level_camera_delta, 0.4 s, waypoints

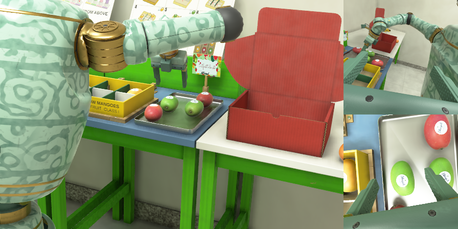R 15 446 1571, 11 91 40, 96 0 -27, 81. L -493 217 1484, 96 7 -27, -27 0 -96, 110. Base. Camera 1334, 1 34 94, 100 -4 0

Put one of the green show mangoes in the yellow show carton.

R497523499500500500492 L500500500 B500500500
